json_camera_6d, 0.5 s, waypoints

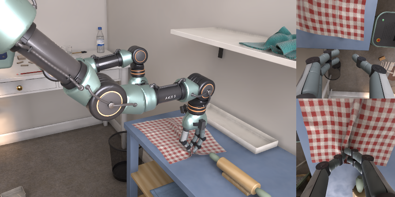R 148 171 906, -4 89 46, 88 -18 43, 0, tips 0 -5 146, 12 4 148, -12 7 147. L -41 44 1129, 1 94 34, -88 17 -45, 31, tips 0 25 146, 12 -23 147, -12 -24 147. Base. Camera 529, 3 -92 -39
{"right": {"position": [0.148, 0.171, 0.906], "rotation": [-0.468, -0.423, 0.776, 0.883, -0.180, 0.434], "gripper": 0.000, "thumb": [0.000, -0.005, 0.146], "index": [0.012, 0.004, 0.148], "middle": [-0.012, 0.007, 0.147]}, "left": {"position": [-0.041, 0.044, 1.129], "rotation": [0.479, 0.293, -0.827, -0.877, 0.174, -0.447], "gripper": 0.031, "thumb": [0.000, 0.025, 0.146], "index": [0.012, -0.023, 0.147], "middle": [-0.012, -0.024, 0.147]}, "base": [0.000, 0.000, 0.000]}

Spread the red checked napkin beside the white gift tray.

{"right": {"position": [0.154, 0.182, 0.882], "rotation": [-0.468, -0.422, 0.776, 0.882, -0.180, 0.435], "gripper": 0.000, "thumb": [0.000, 0.005, 0.141], "index": [0.012, -0.005, 0.144], "middle": [-0.012, -0.001, 0.144]}, "left": {"position": [-0.041, 0.044, 1.129], "rotation": [0.479, 0.293, -0.827, -0.877, 0.174, -0.447], "gripper": 0.032, "thumb": [0.000, 0.025, 0.145], "index": [0.012, -0.024, 0.147], "middle": [-0.012, -0.024, 0.146]}, "base": [0.007, 0.026, 0.000]}
